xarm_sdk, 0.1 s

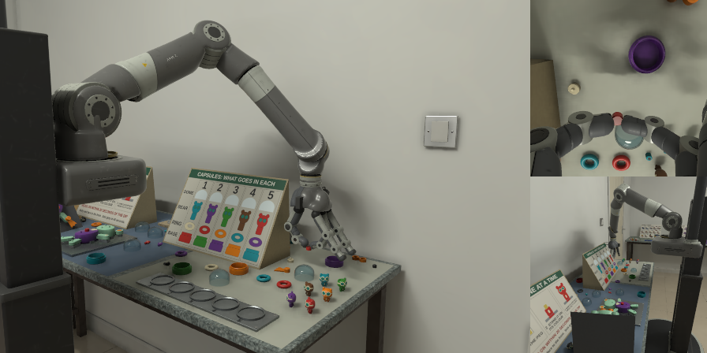R 568 -242 67, 0 -1 -100, 8 -100 1, 7, tips 0 -18 158, 30 114 166, 0 13 160, -30 116 165. Base. Camera -376 -929 441, 73 67 -15, 67 -74 1
arm.set_servo_cartesian([568.5, -242.1, 67.2, 179.6, -0.1, 4.8])
arm.set_gripper_position(42)
arm.move_thumb(0.0, -17.6, 158.2)
arm.move_index(30.3, 113.8, 166.1)
arm.move_middle(0.0, 13.2, 160.1)
arm.move_ring(-30.3, 115.9, 164.6)
base.move(0.0, 0.0, 0.0)

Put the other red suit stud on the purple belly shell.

arm.set_servo_cartesian([560.6, -240.9, 108.1, 179.7, 0.0, 4.8])
arm.set_gripper_position(20)
arm.move_thumb(0.0, -15.7, 157.3)
arm.move_index(30.3, 119.3, 161.1)
arm.move_middle(0.0, 11.8, 159.3)
arm.move_ring(-30.3, 119.0, 161.9)
